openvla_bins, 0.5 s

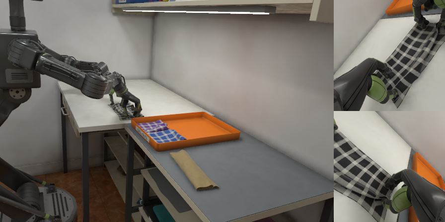R -191 19 1529, -7 96 29, 88 -8 47, 31, tips 16 23 124, 24 68 126, 4 69 126, -10 40 65, -21 39 59. L -297 -50 1717, -10 95 30, -99 -6 -11, 35, tips 15 -19 124, 25 -68 126, 6 -72 126, -10 -40 65, -21 -39 59. Base. Camera 1318, 7 -95 -30

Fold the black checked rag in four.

121 114 131 131 92 115 116 127 126 128 128 129 127 129 129 127 128 128 128 128 128 128 130 109 124 128 142 131 108 128 128 128 128 126 128 128 128 128 128 128 128 128 128 128 128 128 128
